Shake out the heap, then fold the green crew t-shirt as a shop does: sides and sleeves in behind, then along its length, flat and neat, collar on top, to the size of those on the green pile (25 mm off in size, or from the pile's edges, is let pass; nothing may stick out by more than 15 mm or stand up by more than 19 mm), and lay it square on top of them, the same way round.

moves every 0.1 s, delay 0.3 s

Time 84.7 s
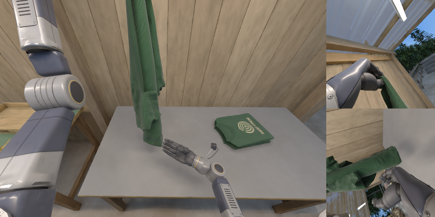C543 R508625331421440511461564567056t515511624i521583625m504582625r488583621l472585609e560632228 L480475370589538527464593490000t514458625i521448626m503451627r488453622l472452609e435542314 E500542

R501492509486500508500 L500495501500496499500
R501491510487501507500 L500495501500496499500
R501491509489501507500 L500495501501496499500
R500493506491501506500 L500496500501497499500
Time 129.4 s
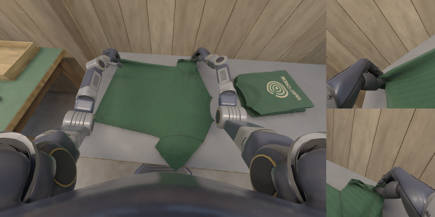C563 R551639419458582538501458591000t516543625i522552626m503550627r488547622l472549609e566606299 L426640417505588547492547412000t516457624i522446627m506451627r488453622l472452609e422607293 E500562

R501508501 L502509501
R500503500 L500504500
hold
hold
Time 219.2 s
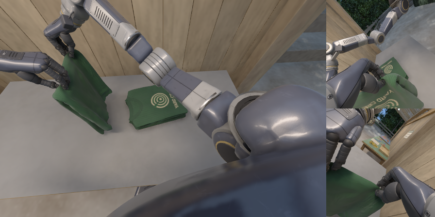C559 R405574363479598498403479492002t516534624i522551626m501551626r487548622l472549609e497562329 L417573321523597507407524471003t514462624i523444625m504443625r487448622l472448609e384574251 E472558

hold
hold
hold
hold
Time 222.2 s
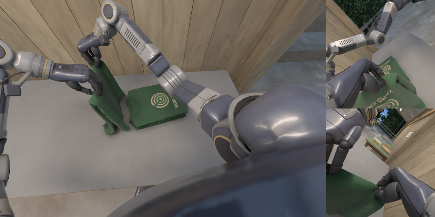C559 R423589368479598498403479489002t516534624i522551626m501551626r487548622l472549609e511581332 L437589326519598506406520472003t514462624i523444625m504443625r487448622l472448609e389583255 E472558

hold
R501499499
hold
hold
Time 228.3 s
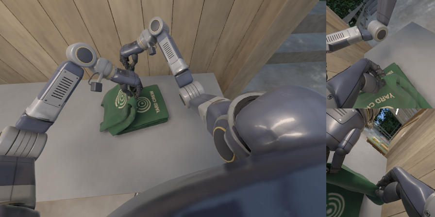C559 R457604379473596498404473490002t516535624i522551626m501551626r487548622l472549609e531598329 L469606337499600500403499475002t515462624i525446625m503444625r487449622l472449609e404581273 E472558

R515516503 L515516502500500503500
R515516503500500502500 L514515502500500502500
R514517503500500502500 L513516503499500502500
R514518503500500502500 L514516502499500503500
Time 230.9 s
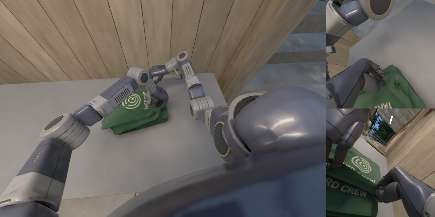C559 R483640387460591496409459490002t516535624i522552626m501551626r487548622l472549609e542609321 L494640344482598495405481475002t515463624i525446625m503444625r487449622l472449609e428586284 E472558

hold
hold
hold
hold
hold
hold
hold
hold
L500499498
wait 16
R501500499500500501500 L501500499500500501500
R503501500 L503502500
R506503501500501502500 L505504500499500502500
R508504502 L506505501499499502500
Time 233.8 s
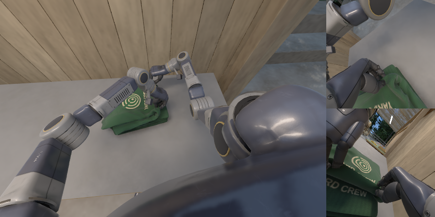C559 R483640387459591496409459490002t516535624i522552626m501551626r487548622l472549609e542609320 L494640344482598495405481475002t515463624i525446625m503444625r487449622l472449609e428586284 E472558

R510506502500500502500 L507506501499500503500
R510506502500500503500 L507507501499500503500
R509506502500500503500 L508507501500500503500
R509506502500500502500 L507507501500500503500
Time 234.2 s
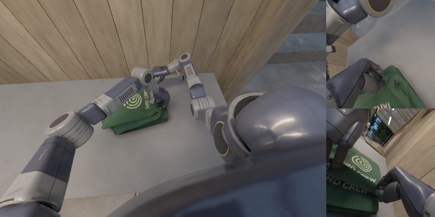C559 R486642388457590496410457491002t516535624i522552626m501551626r487548622l472549609e543609321 L497642345479598494406478475002t515463624i525446625m503444625r487449622l472449609e431585286 E472558

R509507502500500502500 L507507501499500503500
R509508502500500502500 L507507500499500503500
R508508501500500502500 L507507500500500503500
R507507500500500502500 L506507500
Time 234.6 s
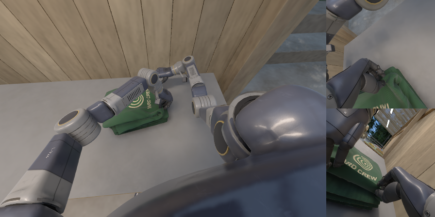C559 R490645389453588495412453491002t516535624i522552626m501551626r487548622l472549609e544607322 L500646346474596493407473475002t515463624i525446625m503444625r487449622l472449609e437584288 E472558

R505506499 L505505499500500501500
R503505499 L503504499t505462480
R502504499500500500500 Lm501512494
hold
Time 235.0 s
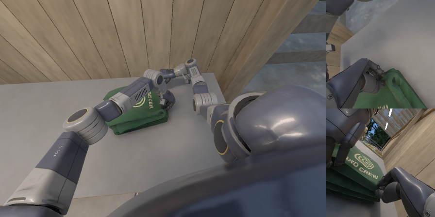C559 R493648390450586495414450491002t516535624i522552626m501551626r487548622l472549609e545605324 L502649347470595492408469476002t515463624i525446625m503444626r487449622l472449609e443583289 E472558

R501502499
hold
Ll500501500
hold
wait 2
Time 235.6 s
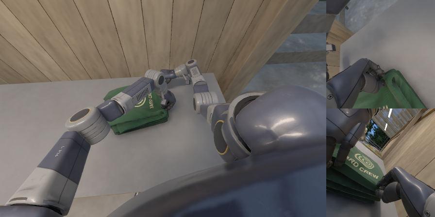C559 R494649391449586495415449491002t516535624i522552626m501551626r487548622l472549609e545605325 L503649347470595492408469476003t515463624i526446625m502444626r487449622l472450609e445583289 E472558

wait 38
L502501499
L503500499t504470486i494515493m502507496r500499500l500496500
L503499499t502491496i495500498m502497498r500492500l499490501
L503499499t501510500i498489500m501488500r500488500l500483501
L503499500t502514501i500487500m500488500r500484500l500487500
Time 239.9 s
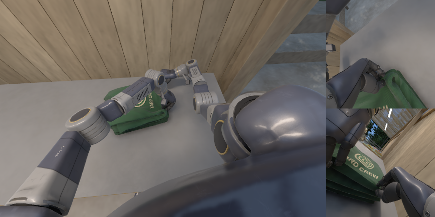C559 R494649391449586495415449491002t516535624i522552626m501551626r487548622l472549609e545605325 L503649347470595492408469476003t515463624i526446625m502444626r487449622l472450609e445583289 E472558

L503498500t501516501i500487500m500490500r500488499l499489499
L502498500t500508500i500494500m500496500r500494499l501494499
L502498500t500502500i500499500
L502497500t500499500m500501500
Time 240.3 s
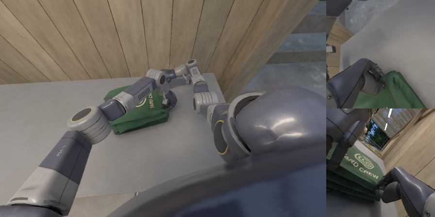C559 R494649391449586495415449491002t516535624i522552626m501551626r487548622l472549609e545605325 L505649347470595492408469476020t515469624i521436625m504434625r487436622l472434610e446583289 E472558

L502497500
hold
hold
hold
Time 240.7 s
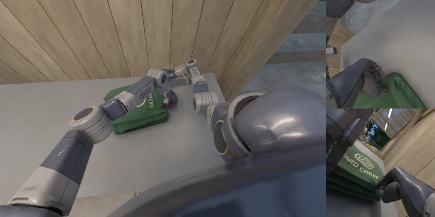C559 R494649391449586495415449491002t516535624i522552626m501551626r487548622l472549609e545605325 L506648348470595492408469476032t515477624i521430625m504430625r487430621l473429609e448582290 E472558

hold
hold
hold
L499500499
hold
hold
L500500499
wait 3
L500498499
L503494499500499499500
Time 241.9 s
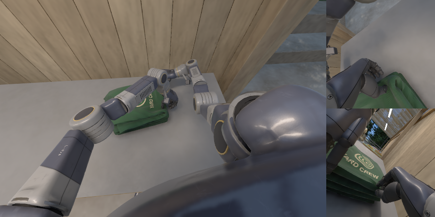C559 R494649391449586495415449491002t516535624i522552626m501551626r487548622l472549609e545605325 L506648348470595492408469476031t515476624i521430625m504431625r487430621l473428609e448582290 E472558

L507488500501499497500
L508481500502498496500e493493502
L506477499502496495500
L500477497502493494500
L492478493503491493500
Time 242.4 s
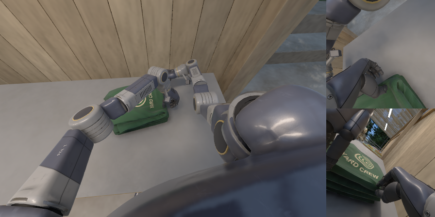C559 R494649391449586495415449491002t516535624i522552626m501551626r487548622l472549609e545605325 L508644348473596492408472474031t515476624i521430625m504431625r487430621l473428609e448581290 E472558

L484480489503489493500
L479482486503489494500
L476484484503489494500
L475488484502489494500e463509482
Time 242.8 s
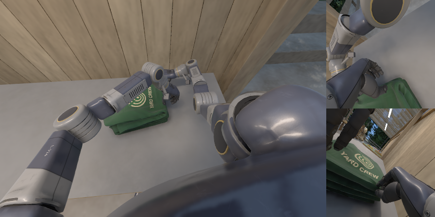C559 R494649391449586495415449491002t516535624i522552626m501551626r487548622l472549609e545605325 L507634347483598494409482463031t515476624i521430625m504431625r487430621l473428609e438581289 E472558

L475492485502489495500e468507482
L475495486502488497500
L475496487502488498500
L474496487501488498500
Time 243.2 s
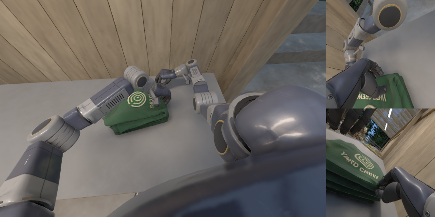C559 R494649391449586495415449491002t516535624i522552626m501551626r487548622l472549609e545605325 L497628341493600496416492447031t515476624i521430625m504431625r487430621l473428609e421585282 E472558

L472497486501488498500
L470497486502487499500
L469498487502487499500e479508475
L469498487501488499500
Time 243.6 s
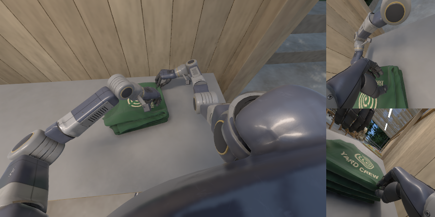C559 R494649391449586495415449491002t516535624i522552626m501551626r487548622l472549609e545605325 L486627335498600498427497432031t515476624i521430625m504431625r487430621l473428609e409590273 E472558

L468498487501488498500
L468499488502487498500
L468500489501488499500
L467500490501488500500e490506472
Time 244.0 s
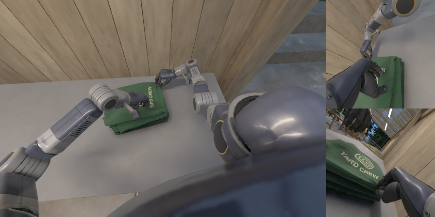C559 R494648391449586495415449491002t516535624i522552626m501551626r487548622l472549609e546605325 L473625329500600501442501419031t515476624i521430625m504431625r487430621l473428609e400594261 E472558

L467502490501488500500e491505471
L467504490501489500500e493507470
L466505491501489500500e495508470
L466507491501489500500
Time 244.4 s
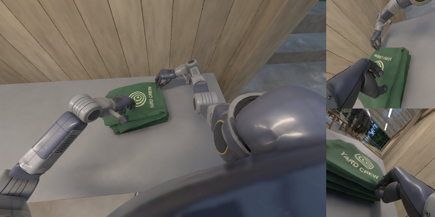C559 R494649391449586495415449491002t516535624i522552626m501551626r487548622l472549609e546605325 L458626325502600504459504409031t515476624i521430625m504431625r487430621l473428609e395599247 E472558

L465509491500489500500
L465510492500490500500
L467509493501491500500
L471508494501491500500
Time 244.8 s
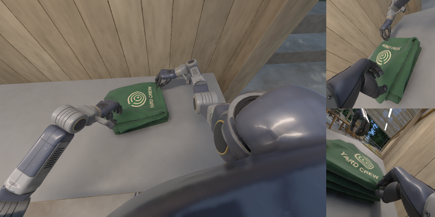C559 R494649391449586495414449491002t516535624i522552626m501551626r487548622l472549609e546605325 L443629321501600506475506403031t515476624i521430625m504431625r487430621l473428609e393603233 E472558

L479507495500493500500e501501486
L486505497500496501500
L493502499
L498500499500499500500
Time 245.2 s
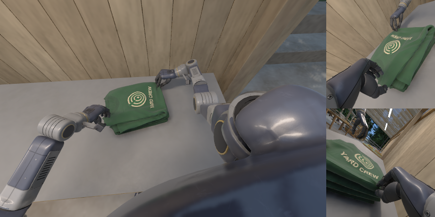C559 R494649391449586495414449491002t516535624i522552626m501551626r487548622l472549609e546605325 L429633319501600507489507401031t515476624i521430625m504431625r487430621l473428609e395606222 E472558

hold
hold
hold
hold
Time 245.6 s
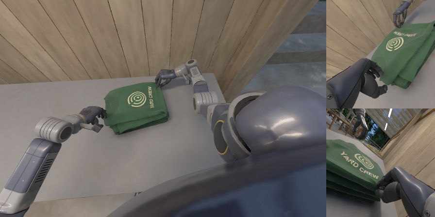C559 R494649391449586495414449491002t516535624i522552626m501551626r487548622l472549609e546605325 L426634318501600507492507401031t515476624i521430625m504431625r487430621l473428609e395606219 E472558

L502500500
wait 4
L502502502500498500500t500502500i500498500m500498500r500498500l500498500
L503506505501496500500
L505510508501493500500t500501500l500498500
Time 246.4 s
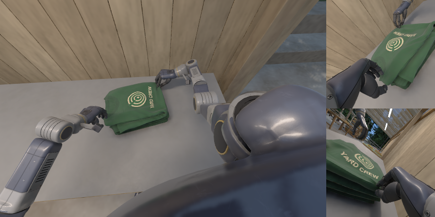C559 R494649391449586495414449491002t516535624i522552626m501551626r487548622l472549609e546605325 L426634318501600507491507401031t515476624i521430625m504431625r487430621l473428609e395606219 E472558

L506513509501491500500
L505514508501490500500
L504515507501490500500
L504517505501490500500
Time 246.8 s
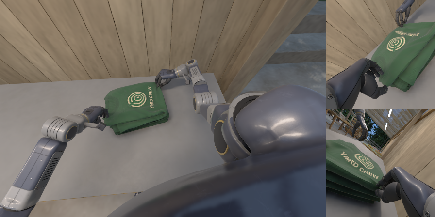C559 R494649391449586495414449491002t516535624i522552626m501551626r487548622l472549609e546605325 L428636320500600507498507400034t515478624i521429625m504429625r487428621l473427609e397609221 E472558

L503517504501490501500
L502514503500492501500
L502511502500495500500e505504503
L501506500500497500500
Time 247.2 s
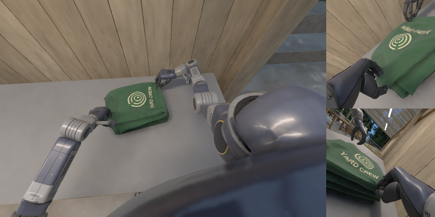C559 R494649391449586495414449491002t516535624i522552626m501551626r487548622l472549609e546605325 L429643324499600509513509401034t515478624i521429625m504429625r487428621l473426609e404614223 E472558

hold
hold
hold
hold
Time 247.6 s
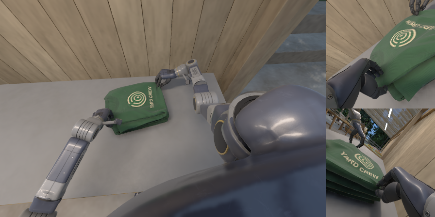C559 R494649391449586495414449491002t516535624i522552626m501551626r487548622l472549609e546605325 L430648325498600508522509403034t515478624i521429625m504429625r487428621l473426609e407617223 E472558

L500501500
L500503500
L500505500
L500506499
L500506499
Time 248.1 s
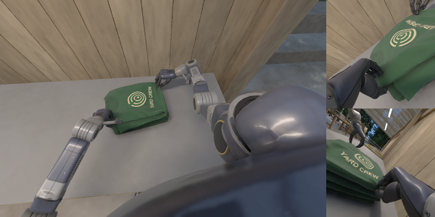C559 R494649391449586495414449491002t516535624i522552626m501551626r487548622l472549609e546605325 L430648325498600509522509403034t515478624i521429625m504429625r487428621l473426609e408617223 E472558

L500504499
L500504499
L500502499i500501500
Lt500501500
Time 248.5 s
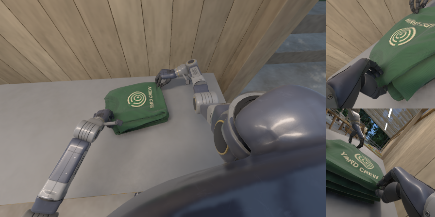C559 R494649391449586495414449491002t516535624i522552626m501551626r487548622l472549609e545605325 L430650325498600509522509403034t515477624i521428625m504429625r487428621l473426609e408617223 E472558

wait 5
Lt500496500i500505500m500505500r500505500l500505500
L499502500i500504500
Lt500496500i500505500m500505500r500505500l500505500
L499502500t500496500i500505500m500505500r500505500l500505500
L499502500t500496500i500505500m500505500r500505500l500505500
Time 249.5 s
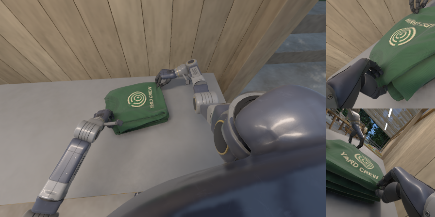C559 R494649391449586495414449491002t516535624i522552626m501551626r487548622l472549609e545605325 L430651325498600509522509403031t515476624i521430625m504431625r487431621l472429609e408617223 E472558

L499502500t500496500i500506500m500505500r500505500l500505500
L500502500t500496500i500506500m500506500r500505500l500505500
L500503500t500496500i500507499m500506499r500505500l500505500
L500503500t500496500i500508499m500506499r500505500l500505500
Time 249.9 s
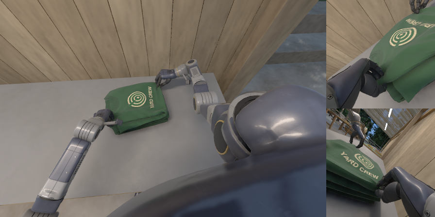C559 R494649391449586495414449491002t516535624i522552626m501551626r487548622l472549609e545605325 L429650326498600509522509403022t515472624i521434626m504436626r487437621l472435609e408617223 E472558

Lt500495500m500506499r500505500l500505500
L500503499t499495500i499506500m500505500r500505500l500505500
Lt499495500i499501500m500505500r500505500l500505500
Lt499494499m500506499r500505500l500505500
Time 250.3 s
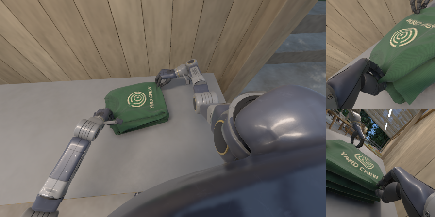C559 R494649391449586495414449491002t516535624i522552626m501551626r487548622l472549609e545605325 L429650327498600509522510403012t516468625i522439626m504442625r487443622l472442609e408617224 E472558

Lt500493499i500500499m500505499r500506500l501505500
L499504498t500493499m500502499
Lt500496500i500502500m501503499r500501500
Lt501484494i500510497m501507497r501499499l500499500
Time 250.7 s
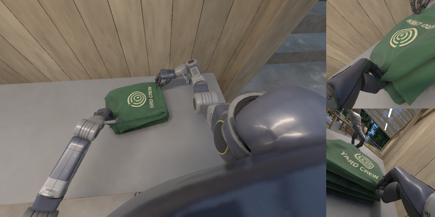C559 R494649391449586495414449491002t516535624i522552626m501551626r487548622l472549609e545605325 L429650327498600510522510403007t515464625i521440626m503444626r487449622l472448609e408617224 E472558

Lt503471486i499517493m501511495
Lt505462478i498522490m501514493l500499500
Lt504463480r500501500
Li495520491
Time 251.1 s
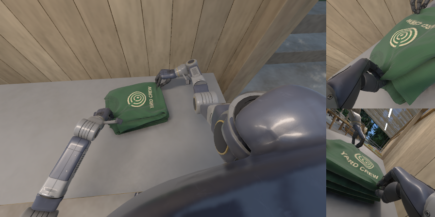C559 R494649391449586495414449491002t516535624i522552626m501551626r487548622l472549609e545605325 L429650327498600509521510403003t516461625i521442626m504445626r488451622l473450609e408617224 E472558

Li491515494
Lt503462479
Li491515493
Li494517492
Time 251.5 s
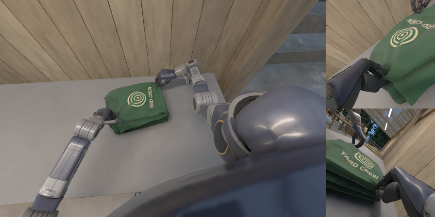C559 R494649391449586495414449491002t516535624i522552626m501551626r487548622l472549609e545605325 L429650327498600509522510403001t517462625i529447624m505445626r488450622l473449609e408617224 E472558

hold
hold
Li491515493
Li491514493
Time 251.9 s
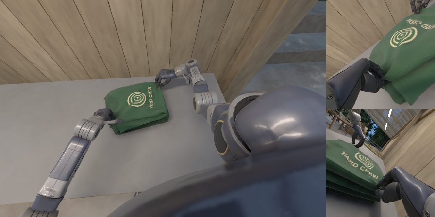C559 R494649391449586495414449491002t516535624i522552626m501551626r487548622l472549609e545605325 L429650327498600509522510403001t517462625i527446625m505445626r488451622l473449609e408617224 E472558

Li493516492
Li497518491
hold
hold
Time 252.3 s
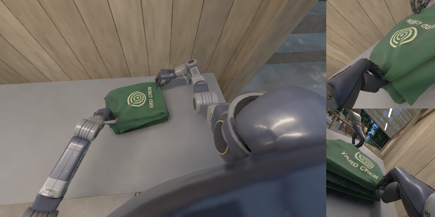C559 R494649391449586495414449491002t516535624i522552626m501551626r487548622l472549609e545605325 L429650327498600509522510403001t515461624i523445625m505446625r488451622l473449609e408617224 E472558

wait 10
L500501498500499500500
R500502498 L500499498501499500500
R500501498 L500496498502499500500
R500501498 L501492497503499500500
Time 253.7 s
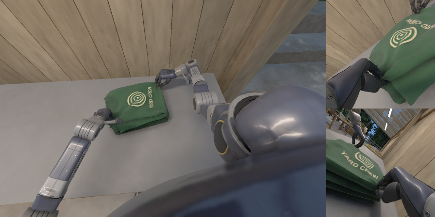C559 R494649391449586495414449491002t516535624i522552626m501551626r487548622l472549609e545605325 L429650327498600509522510403001t514461624i519444625m505446625r488451622l473449609e408617224 E472558

R500500498 L502490497503499501500
L502489496504499501500
R500500498 L503490495506498501500
L505491493507497502500
